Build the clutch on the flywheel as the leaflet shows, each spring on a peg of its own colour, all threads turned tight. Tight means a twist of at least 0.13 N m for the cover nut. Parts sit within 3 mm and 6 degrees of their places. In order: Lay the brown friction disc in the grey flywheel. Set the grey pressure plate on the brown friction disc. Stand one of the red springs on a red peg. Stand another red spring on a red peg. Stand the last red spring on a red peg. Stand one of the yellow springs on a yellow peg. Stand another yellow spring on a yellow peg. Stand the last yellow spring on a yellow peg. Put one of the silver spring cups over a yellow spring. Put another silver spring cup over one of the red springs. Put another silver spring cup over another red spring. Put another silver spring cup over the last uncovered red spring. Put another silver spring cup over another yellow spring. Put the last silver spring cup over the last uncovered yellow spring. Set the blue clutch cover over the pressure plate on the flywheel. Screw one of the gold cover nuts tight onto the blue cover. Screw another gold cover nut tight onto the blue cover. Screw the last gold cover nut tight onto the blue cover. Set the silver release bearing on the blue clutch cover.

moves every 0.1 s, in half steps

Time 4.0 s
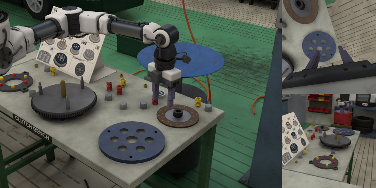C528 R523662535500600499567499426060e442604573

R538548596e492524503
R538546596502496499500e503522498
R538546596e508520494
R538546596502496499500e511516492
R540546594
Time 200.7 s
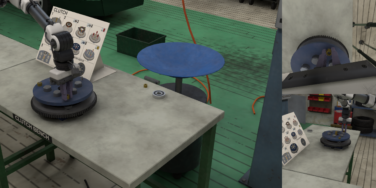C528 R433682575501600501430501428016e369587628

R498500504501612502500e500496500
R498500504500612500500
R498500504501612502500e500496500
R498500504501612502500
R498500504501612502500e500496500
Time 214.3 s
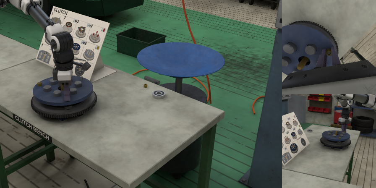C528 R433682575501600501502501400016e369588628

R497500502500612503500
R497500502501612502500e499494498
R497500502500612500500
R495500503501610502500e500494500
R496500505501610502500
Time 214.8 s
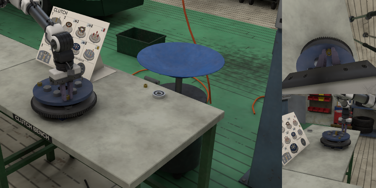C528 R433682574501600500417501445016e369588628

R496500505501612502500e500494500
R498500504500612500500
R498500504500612500500e499494498
R499500506500612500500
R499500506501612502500e499496498
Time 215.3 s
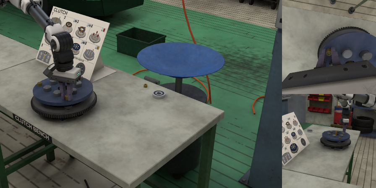C528 R432682574500600500409500542016e369587628

R499500506500612500500
R499500506500612500500e500496500
R501500504500612500500
R501500504500612500500e502496499
R501500504500612500500
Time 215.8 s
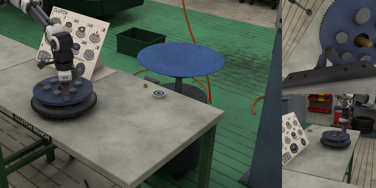C528 R432683575500600500488500599016e369587628

R501500504500612500500e500496497
R502500503500606500511
R501500502500578500500
R501500502500546500500
R501500502500522500500
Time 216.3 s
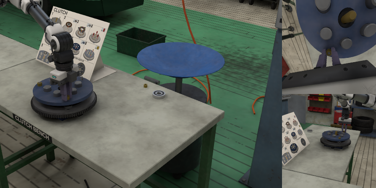C528 R432683575500600501554499584020e369587628

hold
hold
hold
hold
R500500500500470500500e500494497
R500500500500438500500
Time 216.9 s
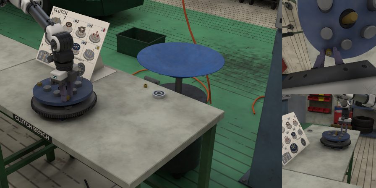C528 R432683575500600501543499590027e369587628

R500500500500412500500
R500500500500398500500e500500500
R500500500500390500500
R500500500502390499500e502498499
R500500500502390499500
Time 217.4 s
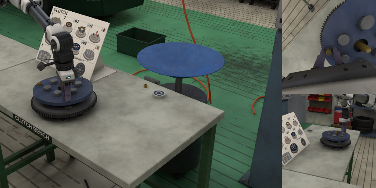C528 R432683575501600501452500588027e369587628

R500500500500390500500e502498499
R500500500500388500500
R500500500500388500500
R500500500500390500500e500502500
R500500500500390500500
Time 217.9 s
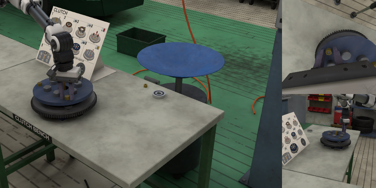C528 R432683575500600500400500506027e369588628

R500500500501390502500e503498498
R500500500500390500500
R500500500502390499500e500498500
R500500500500388500500
R500500500500388500500e503500500
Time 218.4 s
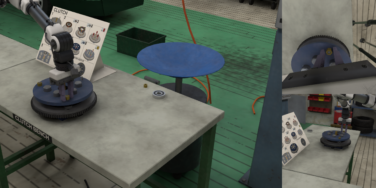C528 R432683575500600500443500418027e369588628

R500500500500390500500
R500500500500390500500e502498499
R500500500500390500500
R500500500500390500500
R500500500500388500500e500502500
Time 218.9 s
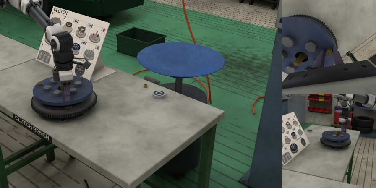C528 R432683575500600500538500408027e369589628

R500500500500388500500
R500500500500390500500e502498499
R499500498500390500500
R500500500500394500482
R500500500500422500500e502500499
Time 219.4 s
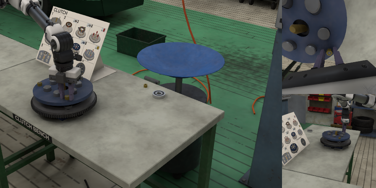C528 R432683575500600500598500480027e368589628

R500500500500454500500
R500500500500480500500
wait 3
R498500501501500502493
hold
hold
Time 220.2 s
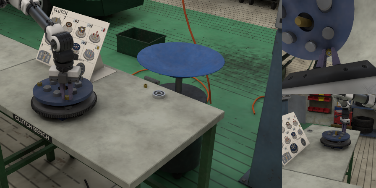C528 R432683575500600500600500494016e369589628

R498500501500530500500
R498500501500562500500
R498500501501588502500e503496498
R498500501500602500500
R498500501500610500500e502494499
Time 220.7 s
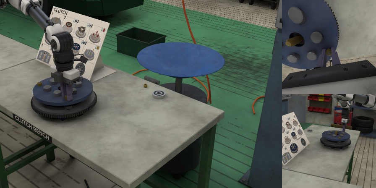C528 R433683575501600500574500433016e368589628

R498500501501612502500
R498500501501614502500e503494498
R497500502500612500500
R497500502501612502500e500496497
R497500502501612502500e503492498
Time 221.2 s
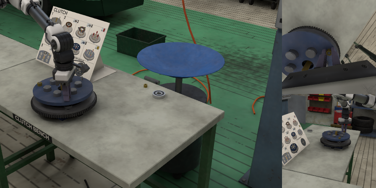C528 R433683575501600500482500402016e369589628

R497500502501612502500
R497500502501612502500e502496499
R498500504500612500500e502494499
R498500504500614500500
R498500504501614502500e500496500
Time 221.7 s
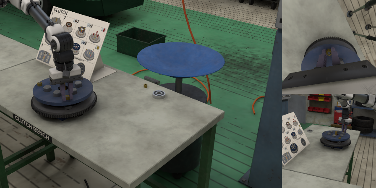C528 R433683574500600500407500463016e369588628

R498500504500612500500
R498500504500612500500e499494498
R499500506500612500500
R499500506500612500500e502496499
R499500506500612500500
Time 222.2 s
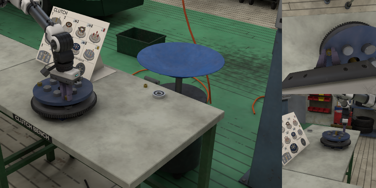C528 R432683575500600500419500559016e370587628

R501500504500612500500e499496498
R501500504500612500500
R501500504500612500500e499496498
R501500504500612500500
R501500504500612500500e500496500
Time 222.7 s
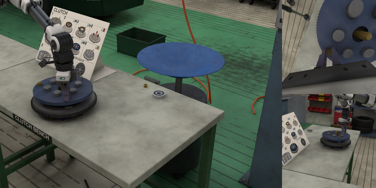C528 R432683575500600501507499600016e370587628

R500500503500606500511
R501500502500580500500
R501500502500548500500
R501500502500522500500
hold
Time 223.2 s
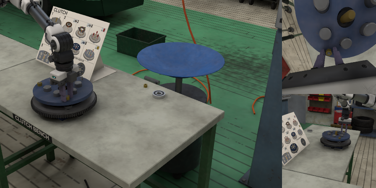C528 R432683575500600501554499584027e370587628

hold
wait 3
R500500500500472500500e500494497
R500500500500438500500
R500500500500412500500e500498500
R500500500500398500500
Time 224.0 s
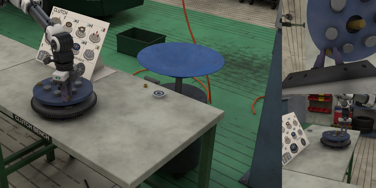C528 R432683575500600501519499598027e370587627

R500500500500392500500e500500500
R500500500500390500500
R500500500502390499500e500500500
R500500500502388499500
R500500500500388500500e500500500
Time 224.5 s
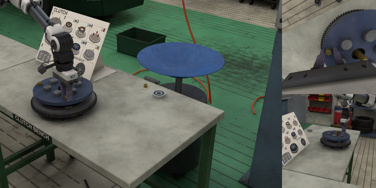C528 R432683575500600501427500569027e369588628

R500500500500390500500
R500500500500390500500e502498499
R500500500500390500500
R500500500500390500500e500500500
R500500500500388500500
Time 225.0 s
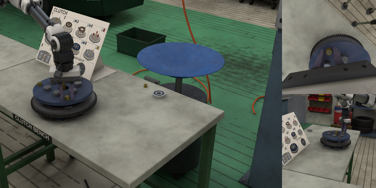C528 R432683575500600500403500475027e369588628

R500500500501388502500e502500499
R500500500501390502500
R500500500502390499500
R500500500502390499500e498500501
R500500500500390500500
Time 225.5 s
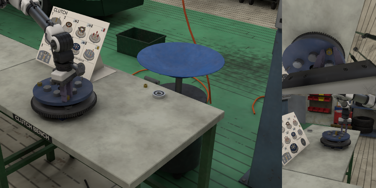C528 R432683575500600501470501405027e369589628

R500500500500390500500e501500502
R500500500500388500500
R500500500500388500500e500500500
R500502500500390500500
R500500500502390499500e500500500
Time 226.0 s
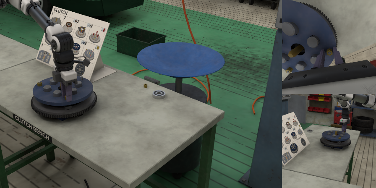C528 R432683575500600501565500424027e369589628

R499500498502390499500
R499500498500394500482e500502500
R500500500500422500500
R501500502500454500500
R500500500500480500500
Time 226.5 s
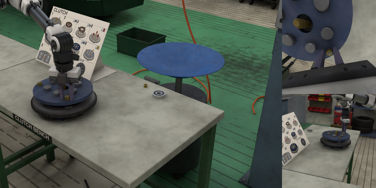C528 R432683575500600501600500491026e369590628

hold
R498500501500498500500
hold
R498500501500500500493
hold
hold
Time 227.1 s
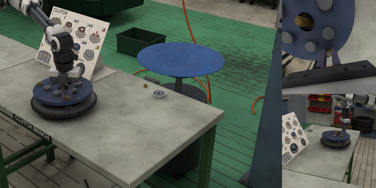C528 R432683575500600501600500495016e369590628

R500500500500532500500
R498500501500564500500e502494499
R498500501500586500500
R497500500500598500500
R497500500498604501500e500496497
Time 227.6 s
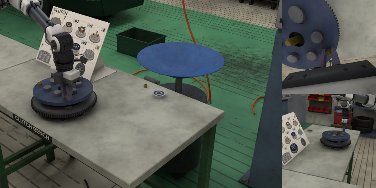C528 R433683575501600501575500434016e369590628

R497500500498606501500
R496500501500608500500e500494497
R496500501500608500500
R497500502501606502500
R497500502501606502500e500496497
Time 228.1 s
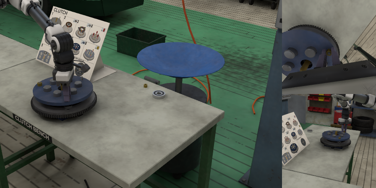C528 R433683575501600500489500401016e369589628

R497500502501606502500
R497500502501606502500e500492497
R495500503501606502500
R496500505501608502500e502494499
R498500504501608502500
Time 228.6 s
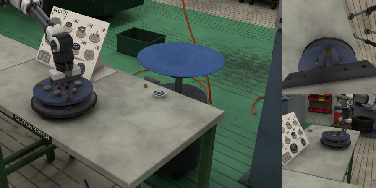C528 R433683574501600500412501453016e369588628

R498500504501606502500e502494499
R498500504500606500500
R498500504500606500500e499494498
R498500504500606500500
R499500506500608500500e502494499
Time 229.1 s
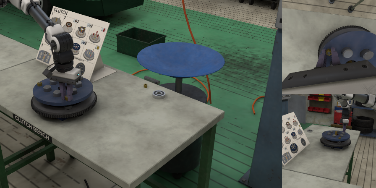C528 R432683575500600500411500545016e370588628

R499500506500608500500
R501500504500606500500
R500502503500606500500e499498498
R500502503500606500500
R500502503500606500500e500496497
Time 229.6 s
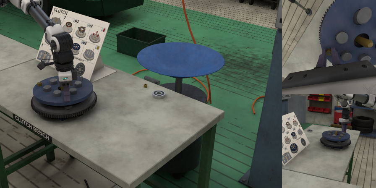C528 R432683575500600501486499599016e370587628

R500502503500602500500
R500502503500578500500
R500502503501548502500
R500502503501524502500
hold
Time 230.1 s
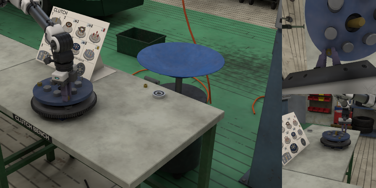C528 R432683575500600501533499594017e370587628

hold
R500502503500504500510
hold
hold
hold
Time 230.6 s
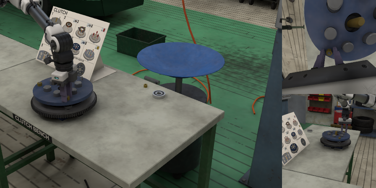C528 R432683575500600500535499594027e369587628

hold
hold
R501492502
R501480502
R500462500e484500502
R500450500e478504503
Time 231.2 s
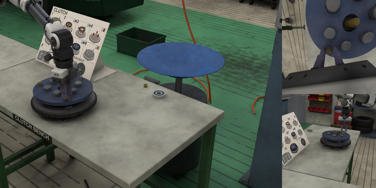C528 R432679575500600501535499594027e367586628

R500458500e483498500
R500472500
R500486500
hold
R500500500
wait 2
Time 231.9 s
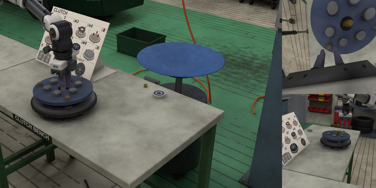C528 R432672575500600501535499594027e364585628

B505495500
B512486500
B521476500
B527469500
B529466500
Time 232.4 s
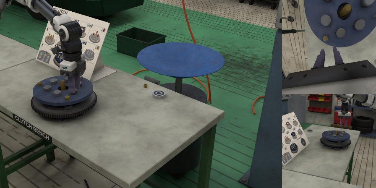C528 R443672572500600501535499594027e376585625

B527468501
B523474501
B516483500
hold
hold
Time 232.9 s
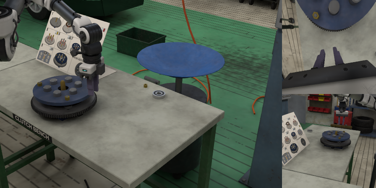C528 R459672569500600501535499594027e391585621

hold
hold
hold
hold
hold
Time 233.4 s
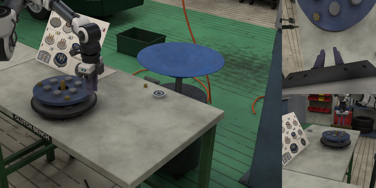C528 R458672569500600501535499594027e390585621

R507502510500492500507
R517506525500480500500
R531512547500462500500
R543518565500442500500e504510502
R551522579500426500500e511510502
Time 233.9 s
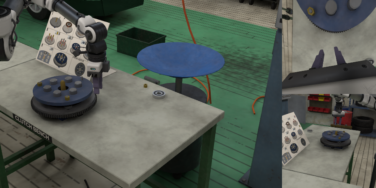C528 R464674578500600500509500600034e391587622

R556522583500416500500e517512503
R555522586500410500500e521516502
R556522583500408500500e526518502
R556520583503406500500e527518500
R553520582503404500500e532518500
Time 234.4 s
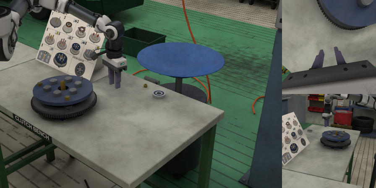C528 R478680600499600500433500574034e397592622

R552520578502404499500e533518499
R552520578502406499500e538518498
R554520580502406499500e542522497
R554520580500406500500e545524495
R555522581500406500500e550528491
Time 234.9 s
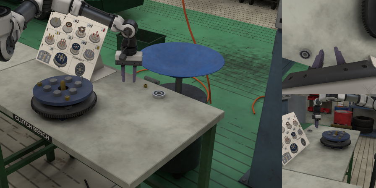C528 R492685622500600499400500496034e407598622

R554522584503406500500e555532488
R558522586503410500500e562534483
R556524583502416499500e568540479
R549536573502426499500e566546476
R541544559502440499500e560550475
